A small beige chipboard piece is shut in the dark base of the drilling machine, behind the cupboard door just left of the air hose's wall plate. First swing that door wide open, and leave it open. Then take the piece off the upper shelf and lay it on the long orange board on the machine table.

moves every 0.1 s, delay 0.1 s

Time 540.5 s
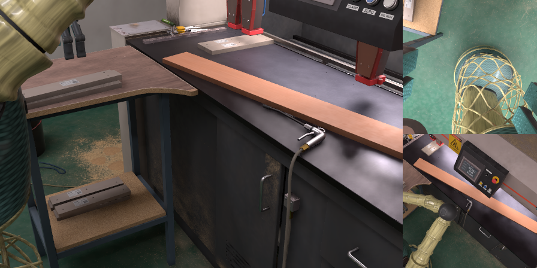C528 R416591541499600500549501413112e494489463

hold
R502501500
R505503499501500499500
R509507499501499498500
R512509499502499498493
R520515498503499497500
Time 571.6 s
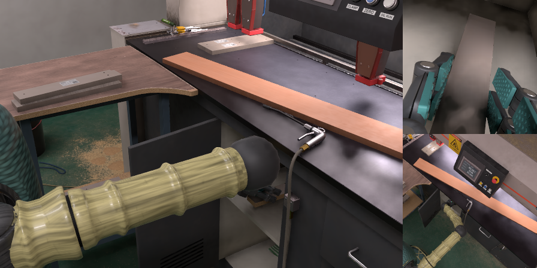C528 R554728575572559538546502411049e526624457

R452487471499506500500e501486495
R452487471500506500500e500487497
R452488471500506500500e499489499
R453488471500506500500e498492502
R452488471500506500500e497492504
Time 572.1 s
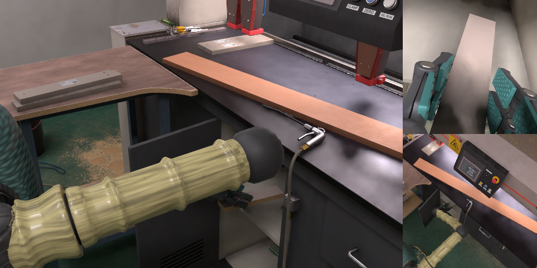C528 R528722560575559530536502407049e527618455

R452487472500506500500e497493505
R453486472499506500500e495495508
R455480472499507499500e496493507
R457475473500508499500
R461467475500509500500
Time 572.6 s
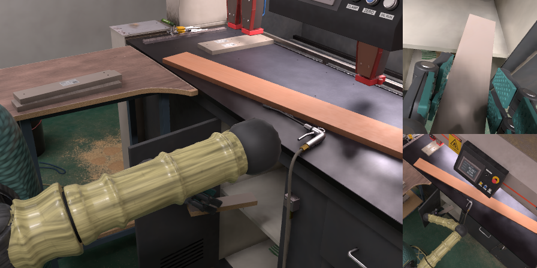C528 R503714545578559522526502403049e525614458

R465461478500510500500e488471512
R473454483499510499500e478445517
R481447487499511499500e474435513
R490444492499511500500
R497443495500510500500
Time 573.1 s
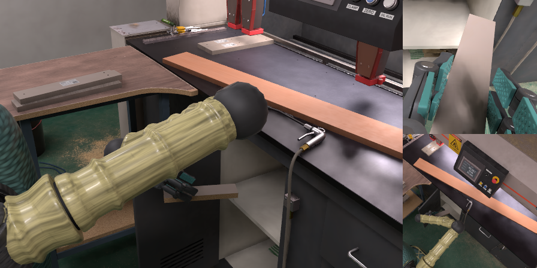C528 R489691536580559507508501400049e516590462

R503443498500510499500
R505442501500510499500e493470486
R507442503500510499500e494473486
R509443503500509499500e490470487
R510445504500509499500e478453488
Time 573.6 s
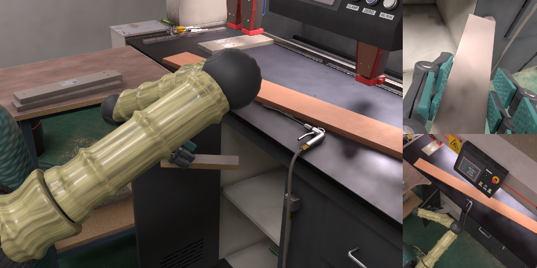C528 R491660535580559493490501400049e512574454

R512447505500509500500e462438490
R519450509500510499500e453435493
R526454513500511499500e450443498
R535463518500511500500e453456505
R541471522500510500500e471478511
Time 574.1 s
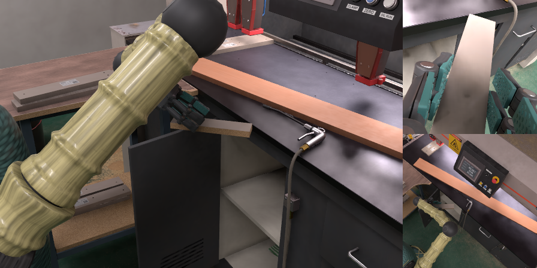C528 R500637539578559479474501404049e494549452

R546483525500509499500
R549494526500508499500
R550500527500507499500
R549501527500507499500
R549503527500507499500
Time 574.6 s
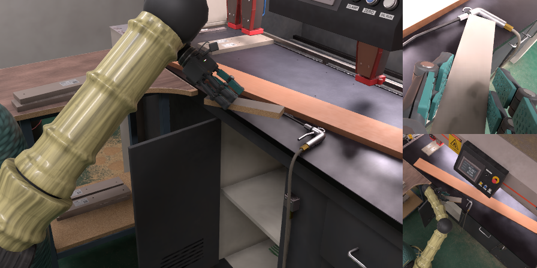C528 R524628552573560466457501410049e488549461

R549504528500506499500
R549504528500506499500
R549504527500507499500
R548505527500507498500
R547505527500506498500
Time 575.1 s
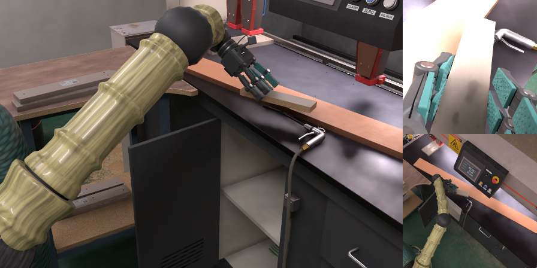C528 R553629567566560454443500418049e491571481

R542506524500505499500
R536509520500504499500
R525514513500503498500e497545527
R512519507
R504517502499500499500
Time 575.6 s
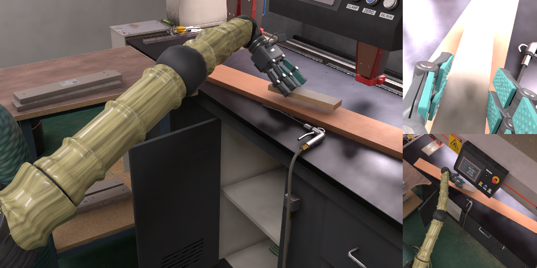C528 R572633577562560449436501424049e489593497

R500511500
hold
R500503500
hold
hold
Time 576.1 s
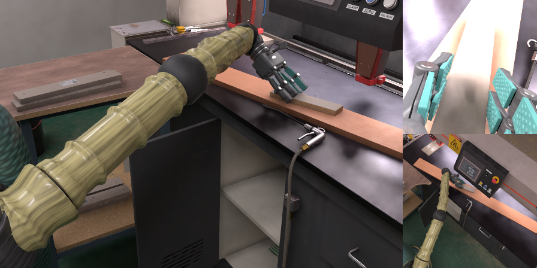C528 R572637577562559448436501423049e489595497

R500500500
hold
hold
hold
R500500500500500500526
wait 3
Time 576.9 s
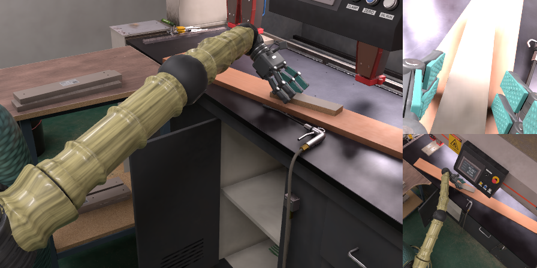C528 R572637577562559448436501423075e489595497

R499498501
R496492503
R490485503
R478478499
R467475492
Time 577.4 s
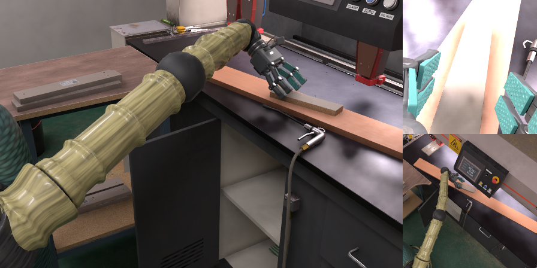C528 R569633579562559449436501423076e488594498

R460477485
R458482481
R463486482
R470489485
R481494490
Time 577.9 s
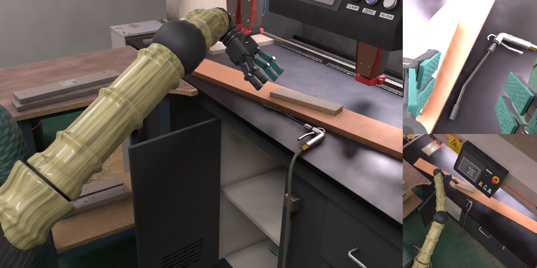C528 R549623571563559449436502423076e488573485

R490497495
hold
hold
hold
hold
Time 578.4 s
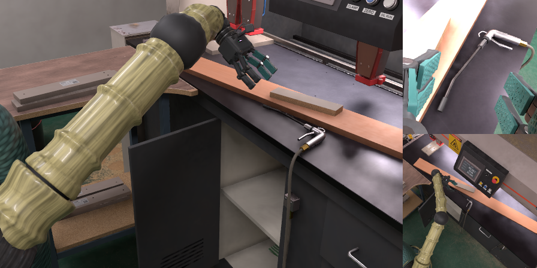C528 R545621569562559449436501423076e488569482

hold
hold
hold
hold
R499500500
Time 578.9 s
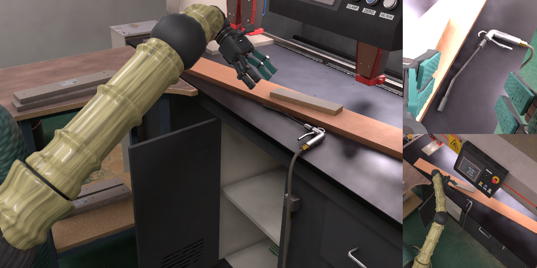C528 R545621569562559449436501423076e488569482

hold
hold
hold
hold
hold
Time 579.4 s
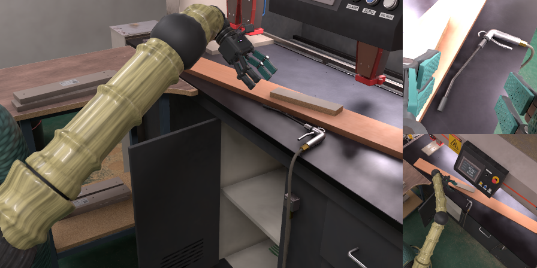C528 R545622569562559449436501423076e488569482

done
